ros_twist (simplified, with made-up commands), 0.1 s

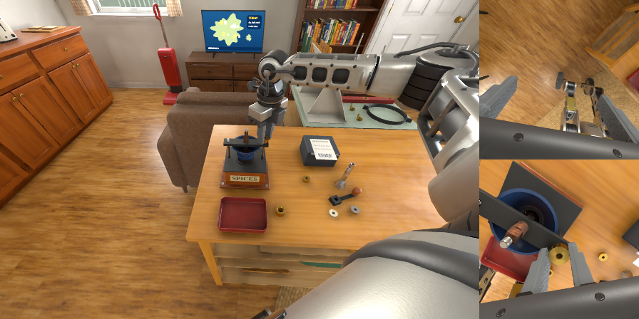R 480 -308 187, 0 0 -100, 29 -96 0, 26. L 417 288 427, 0 0 -100, 0 -100 0, 110. Base. Head -27 46. Camera 112 -36 549, 62 -31 -72, -45 -89 0

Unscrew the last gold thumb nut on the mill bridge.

right_twist: {linear: {x: -0.002, y: -0.004, z: 0.000}, angular: {x: 0.03, y: 0.00, z: 2.24}}
right_gripper: {position: 0.020}
left_twist: {linear: {x: 0.000, y: 0.000, z: 0.000}, angular: {x: 0.00, y: 0.00, z: 0.00}}
left_gripper: {position: 0.110}
cmd_vel: {linear: {x: 0.000, y: 0.000}, angular: {z: 0.00}}
head: {pan: 0.00, tilt: 0.00}
